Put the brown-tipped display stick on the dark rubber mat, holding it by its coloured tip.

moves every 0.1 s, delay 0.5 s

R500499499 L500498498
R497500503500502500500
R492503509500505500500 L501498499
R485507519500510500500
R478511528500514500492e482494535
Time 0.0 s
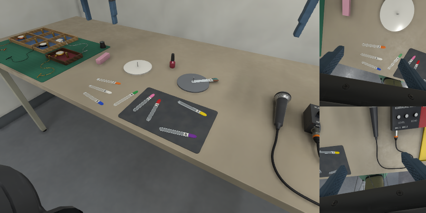C542 R592541340500600500591500458110e673504245 L447554423500600500591500458110e351519343

R474513533500516501500e478493539
R472514534500518501478e476495541 L500498498
R473516533500518501500e475497541
R472516534500518501487
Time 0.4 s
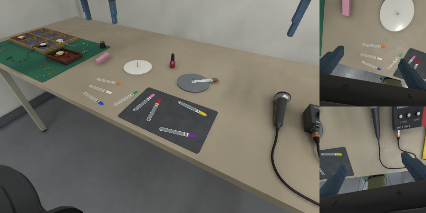C542 R590542344500600500588500453110e672503248 L447554423500600500591500458110e351519343

R473517534500518500500 L501498498
R473519534501518500487
R473521533501518501500e472504538
R474522531500517501487e471504536
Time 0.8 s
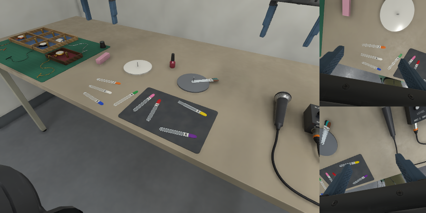C542 R578548359499600499574500432088e664500262 L447554423500600500591500458110e351519343

R475523531501517501500e471508536
R476526531501518501497e472511535
R477529529501518501500
R479530527501518501500
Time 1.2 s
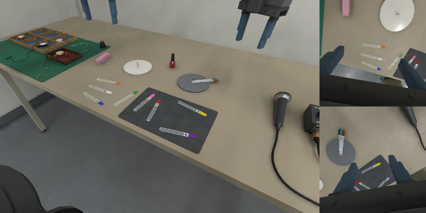C542 R566557374498600498552499415062e653499278 L447554423500600500591500458110e351519343

R480534524501516501500
R483536521501512501500
R488532515500507500500e482519523
R493523508e486513516
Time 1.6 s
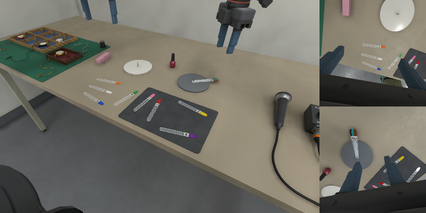C542 R555569389497600499527500404046e641500292 L447554423500600500591500458110e351519342

R497514503501500500500
hold
hold
hold
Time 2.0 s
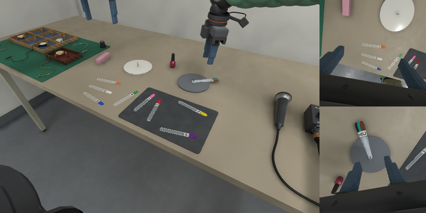C542 R547585399496600499506500400046e632507304 L447554422500600500591500458110e351519342

hold
R500499499
hold
R501497498
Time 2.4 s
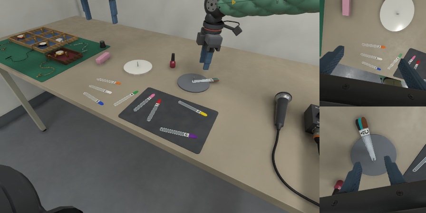C542 R546590401496600500505500400046e630509307 L447554422500600500591500458110e351519342

hold
hold
hold
R509502500500500500474
R519507501
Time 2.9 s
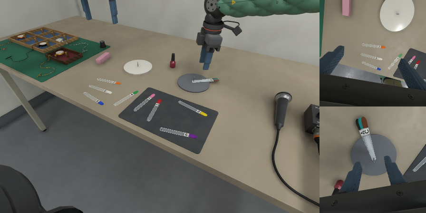C542 R546590401496600500505500400046e630509307 L447554422500600500591500458110e351519342

R529513502
R534518503
R530525502500500501500
R521530501e506521504
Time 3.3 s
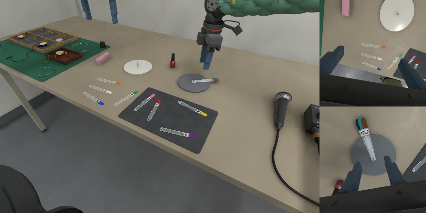C542 R546590401496600500505500400046e630509307 L447554422500600500591500458110e351519342

R511526500
R503517500
R501511499
R501506499
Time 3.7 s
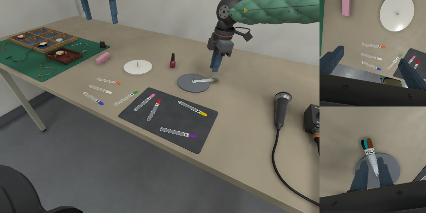C542 R559597403496600500505500400020e636514304 L447554422500600500591500458110e351519342

R501503498
hold
hold
hold
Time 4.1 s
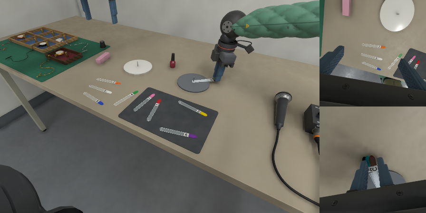C542 R563607403495600500505500400020e639519304 L447554422500600500591500458110e351519342

hold
hold
R500498499
hold
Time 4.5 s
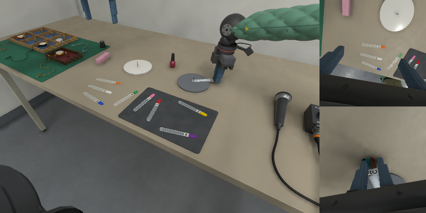C542 R563609403495600500505500400020e639520304 L447554422500600500591500458110e351519342

R500498499
hold
hold
R500498499500500500489
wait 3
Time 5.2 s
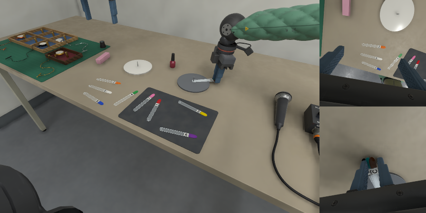C542 R563609403495600500505500400020e639520304 L447554422500600500591500458110e351519342

R501496498
R501491498500500500497
R500485499500500500497
R500481499500500500505
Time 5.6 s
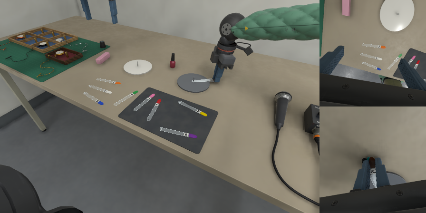C542 R563609403495600500505500400012e639520305 L447554422500600500591500458110e351519342

R501482499
R501486499
R500491499
hold
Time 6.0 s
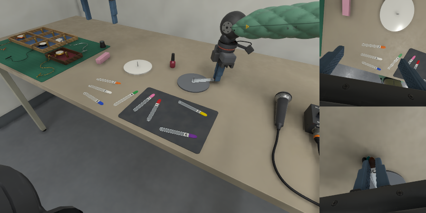C542 R563607403495600499505500400012e639520304 L447554422500600500591500458110e351519342

hold
hold
hold
R496496491
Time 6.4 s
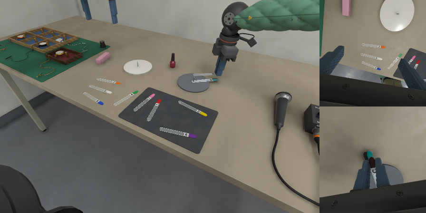C542 R563600403495600499505500400012e639517303 L447554422500600500591500458110e351519342

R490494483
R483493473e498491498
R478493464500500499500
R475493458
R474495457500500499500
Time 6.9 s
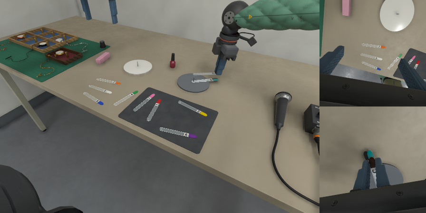C542 R563600403495600499505500400012e639517303 L447554422500600500591500458110e351519342

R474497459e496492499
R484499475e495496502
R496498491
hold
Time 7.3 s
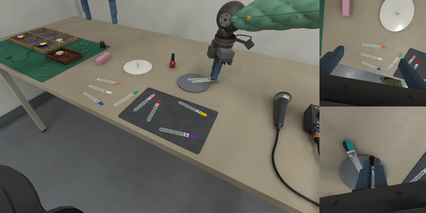C542 R554598390497600500505500400007e640511300 L447554422500600500591500458110e351519342

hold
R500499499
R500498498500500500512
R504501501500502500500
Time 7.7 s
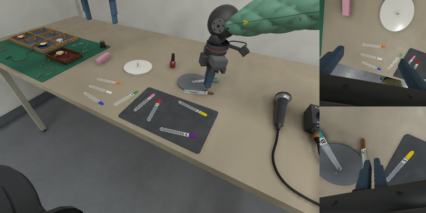C542 R545597377497600500505500400007e639506298 L447554423500600500591500458110e351519343

R511506507500504499500
R515515510500506498500
R515523511501507498500
R511524507501505499500
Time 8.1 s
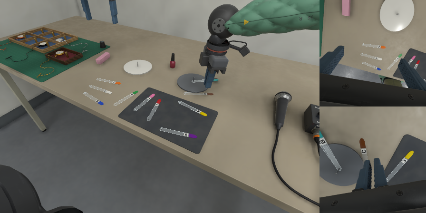C542 R545597377497600500505500400007e639506298 L447554423500600500591500458110e351519343

R505519503500502499500
R502512500e494508509
R500508499
R500504498
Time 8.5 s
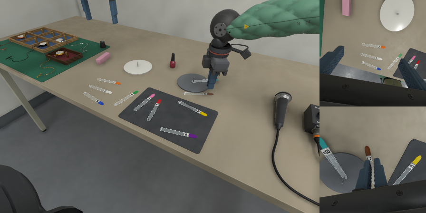C542 R550602380499600500498500400007e640508298 L447554423500600500591500458110e351519343

hold
hold
R501500499500500500490
hold
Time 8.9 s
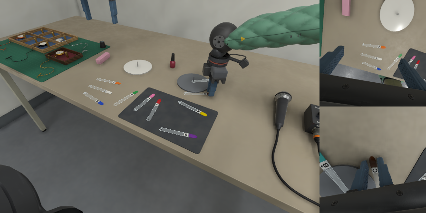C542 R552610382500600500495500400019e639512300 L447554422500600500591500458110e351519342

hold
R501500499500500500496
R501499499
R501495499
R500491499
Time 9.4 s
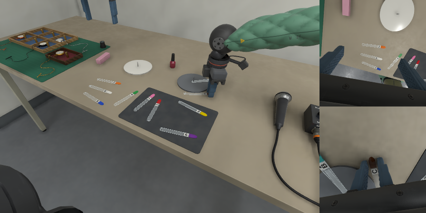C542 R552611382500600500495500400020e639512301 L447554423500600500591500458110e351519343

R500487498
R500486498
R500487499
R501491499
hold
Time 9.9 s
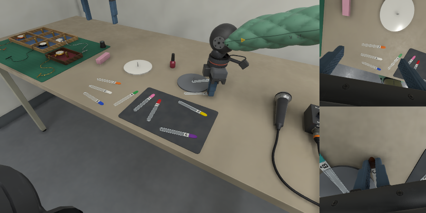C542 R552610382500600500495500400012e639512301 L447554423500600500591500458110e351519342

hold
R500499499
hold
R499498497
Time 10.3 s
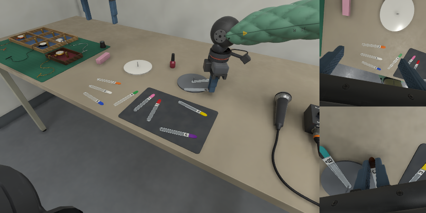C542 R552605382500600500495500400012e640510300 L447554423500600500591500458110e351519343

R495497491
R489496484500499500500
R482496474500498500500e494495502
R476496466500497500500e493493502
R473496462500497500500e493494503
R470498459500496501500e491495505
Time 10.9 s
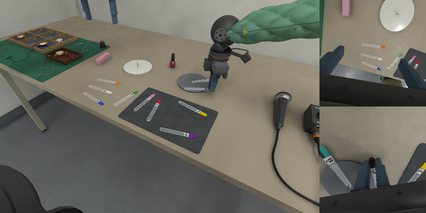C542 R552605382500600500495500400012e640510299 L447554423500600500591500458110e351519342

R470499460500496501500e490496506
R472501462500497500500e488497508
R479506470500498500500e489501509
R485509478499498501500e491506510
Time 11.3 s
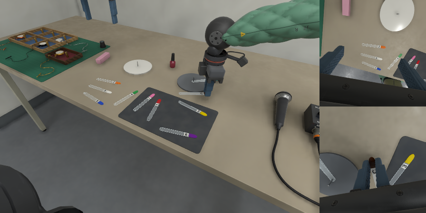C542 R544604372500600500498500400012e638506298 L447554422500600500591500458110e351519342

R492511487
R498510495500500500500
R500508498
R500504499
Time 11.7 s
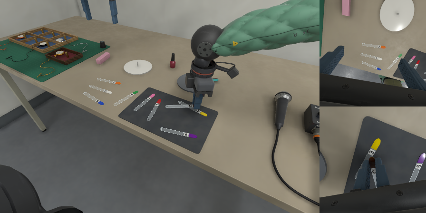C542 R531604355500600501503501400012e635502299 L447554423500600500591500458110e351519343

R500501499
hold
hold
hold
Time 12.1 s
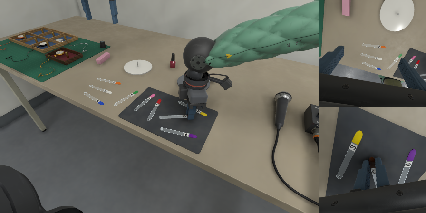C542 R527609349500600500505500400012e632503302 L447554423500600500591500458110e351519343

hold
R501499499
hold
R501499499
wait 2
R501499499500500500512
hold
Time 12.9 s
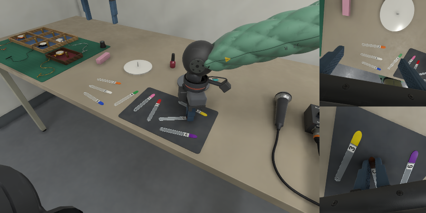C542 R527611349500600500505500400012e632504302 L447554423500600500591500458110e351519343

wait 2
R500497499
R500492499
R500484498500500500525
R500474498
R501467499500500500525e501488492
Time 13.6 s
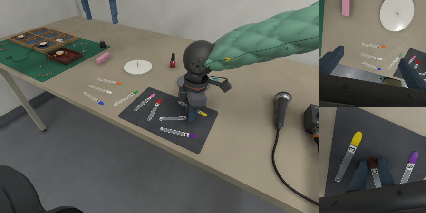C542 R527611349500600500505500400024e632504302 L447554423500600500591500458110e351519343

R501464499e500487492
R500465499e502488492
R500473499
R500482499
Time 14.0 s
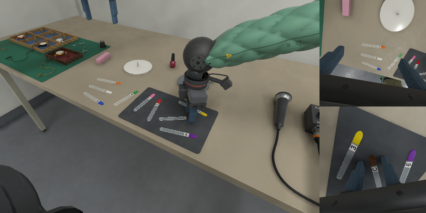C542 R527607349500600500505500400045e633502301 L447554423500600500591500458110e351519343

R501491499
hold
hold
hold
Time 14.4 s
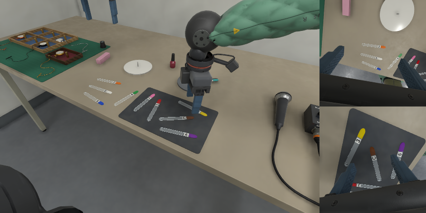C542 R527593349500600500505500400070e634495296 L447554423500600500591500458110e351519343

hold
hold
R500499498
hold
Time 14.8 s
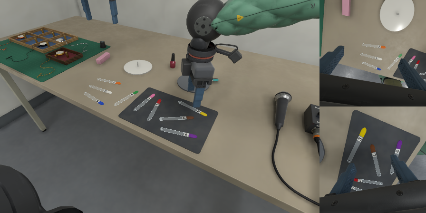C542 R527588349500600500505500400070e634494294 L447554423500600500591500458110e351519343

hold
hold
hold
hold
